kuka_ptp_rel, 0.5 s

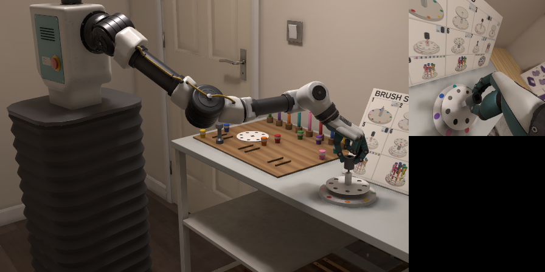R joints 21 50 61 19 -61 47, 440 -709 120, 4 -1 -100, 47 -88 3, 22, tips 15 28 124, 23 65 125, 7 65 125, -10 43 56, -22 42 50. Torso joints 402. Base. Camera -869 -1440 691, 66 68 -32, 71 -71 -3

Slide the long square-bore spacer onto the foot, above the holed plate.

PTP_REL {A1 0.22, A2 -0.93, A3 -1.66, A4 -0.78, A5 1.54, A6 -0.22}
GRIP(6.5)
